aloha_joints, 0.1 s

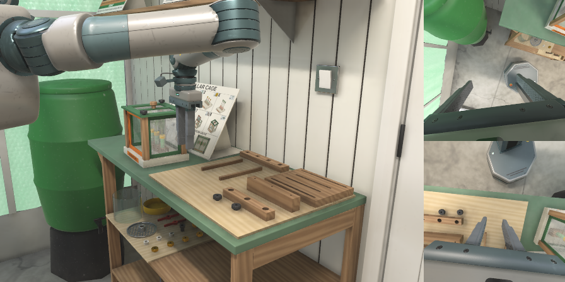R joints 112 71 -123 132 -93 76 87, 426 -370 145, 0 1 -100, 47 88 1, 44. L joints 110 78 -83 128 -70 108 -127, 396 419 339, 0 0 -100, 0 -100 0, 128. Torso joints 782. Base. Camera -484 -1012 456, 83 50 -26, 52 -86 0
[1.920, 1.370, -1.442, 2.232, -1.213, 1.890, -2.216, 1.00, 1.959, 1.248, -2.140, 2.312, -1.615, 1.334, 1.519, 0.35, 0.782, 0.000, 0.000, 0.000]

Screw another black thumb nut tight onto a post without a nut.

[1.920, 1.369, -1.443, 2.232, -1.215, 1.891, -2.216, 1.00, 1.920, 1.416, -2.168, 2.277, -1.691, 1.338, 1.221, 0.35, 0.783, 0.000, 0.000, 0.000]
